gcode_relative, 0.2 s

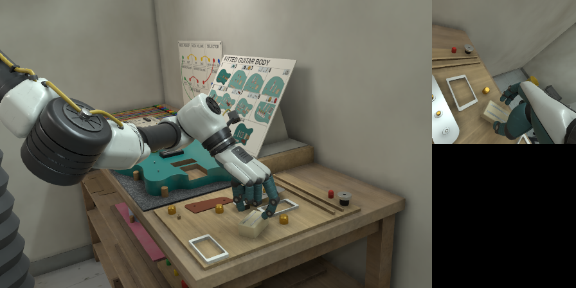R 298 -607 899, 0 0 -100, -18 -98 0, 44, tips 15 18 125, 24 76 125, 6 77 125, -10 40 66, -21 39 60. Base. Camera -400 -835 1272, 88 38 -30, 38 -92 -7

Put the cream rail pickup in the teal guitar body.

G91 G1 X-1.0 Y-0.3 Z-10.8 A0.0 B0.0 C0.0 S43.7
